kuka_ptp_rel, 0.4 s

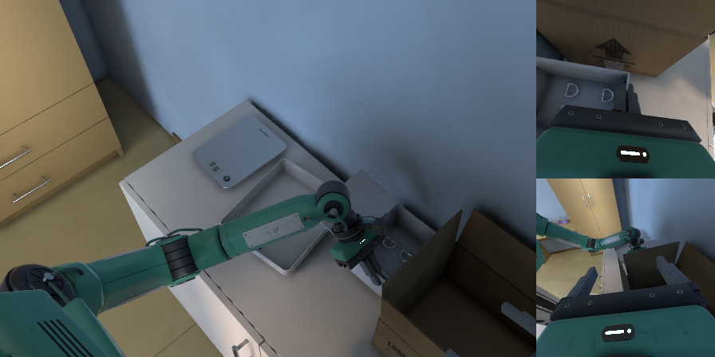R joints 41 39 -8 102 -68 86 -42, 576 -227 1161, 8 95 -30, 100 -8 1, 110. L joints 40 13 -32 83 -115 85 -52, 651 15 869, 3 -68 -74, -100 -4 0, 2. Torso joints 638. Camera 176 -269 1987, 34 47 -81, 76 -65 -5

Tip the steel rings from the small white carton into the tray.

R: PTP_REL {A1 0.05, A2 0.00, A3 -0.02, A4 -0.05, A5 0.01, A6 0.02, A7 0.01}
L: PTP_REL {A1 0.67, A2 0.63, A3 1.62, A4 5.00, A5 0.43, A6 3.98, A7 7.28}
L: GRIP(1.1)
